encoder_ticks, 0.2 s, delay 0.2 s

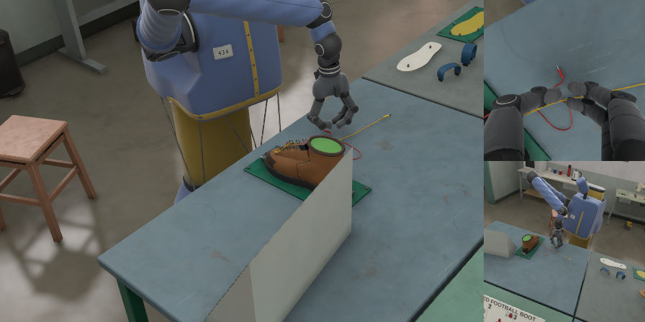R joints 128 15 -113 116 -62 24 110, 628 63 836, 6 2 -100, 16 99 3, 7, tips 0 -15 159, 15 14 160, -15 14 161. Torso joints 406. Base. Camera 1942 -880 1911, -73 35 -59, 49 87 -9
3507,2214,762,3369,1343,2322,3301,7,0,-15,159,15,14,160,-15,14,161,406,0,0,2048

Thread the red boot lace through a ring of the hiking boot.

3481,2214,763,3391,1341,2288,3381,7,0,-15,159,15,14,161,-15,13,160,406,0,0,2048
